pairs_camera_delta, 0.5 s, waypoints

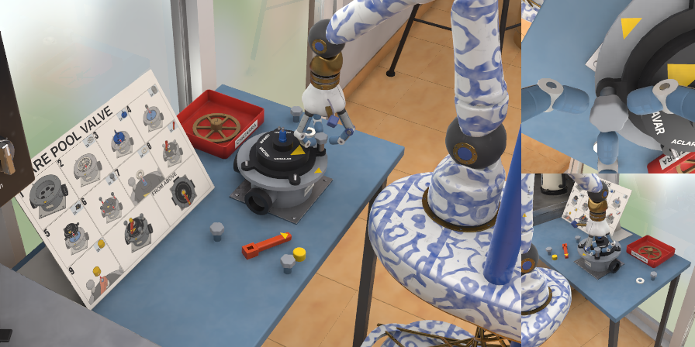R 130 -71 1743, 0 76 65, -93 -24 28, 34, tips 0 -25 133, 22 12 132, -22 12 132. Base. Camera 1195, 0 -76 -64

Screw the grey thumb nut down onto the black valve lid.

position x=+0 y=+0 z=+0 rotation rx=-0.1 ry=-50.7 rz=-42.7 grip=-1 thumb thumb_x=+0 thumb_y=+0 thumb_z=-1 index index_x=-1 index_y=-1 index_z=+0 middle middle_x=+0 middle_y=+0 middle_z=+0 | base forward=+0 left=+0 turn_left=+0.0
